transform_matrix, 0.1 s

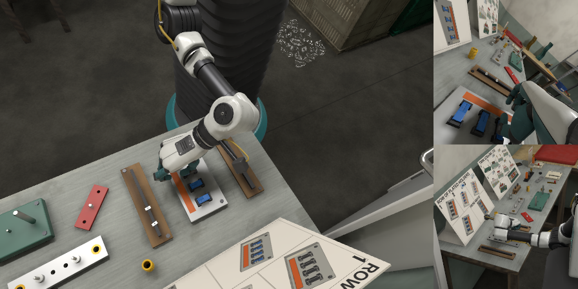R 387 -506 27, -5 -16 -99, -26 -95 17, 10, tips 18 29 106, 18 65 107, 6 44 74, -9 40 66, -21 39 60. Base. Camera 625 -629 684, -33 35 -88, 62 78 8
matrix: 0.964 -0.263 -0.047 0.387 -0.267 -0.949 -0.165 -0.506 -0.001 0.171 -0.985 0.027; gripper: 0.010; thumb: 0.018 0.029 0.106; index: 0.018 0.065 0.107; middle: 0.006 0.044 0.074; ring: -0.009 0.040 0.066; little: -0.021 0.039 0.060
base: 0.000 0.000 0.000

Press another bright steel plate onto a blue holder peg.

matrix: 0.964 -0.263 -0.047 0.387 -0.267 -0.949 -0.166 -0.506 -0.001 0.172 -0.985 0.029; ring: -0.010 0.039 0.066
